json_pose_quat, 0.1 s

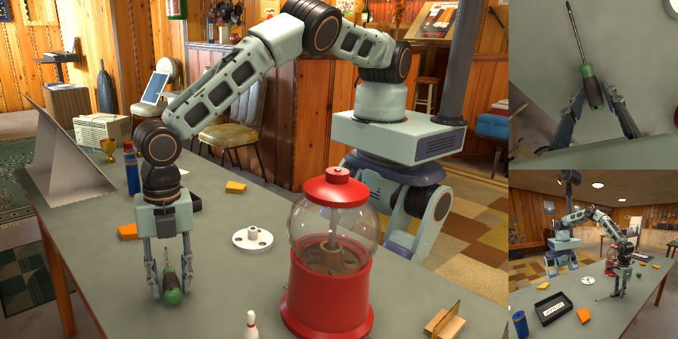R 670 77 25, 0 -1 -100, -96 29 0, 43. Base. Camera 864 665 486, -51 -78 -36, -84 55 0
{"arm": {"position": [0.670, 0.077, 0.025], "rotation": [0.003, 0.597, -0.802, 0.001], "gripper": 0.043}, "base": [0.000, 0.000, 0.000]}

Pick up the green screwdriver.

{"arm": {"position": [0.671, 0.077, 0.025], "rotation": [0.000, 0.597, -0.802, 0.001], "gripper": 0.009}}
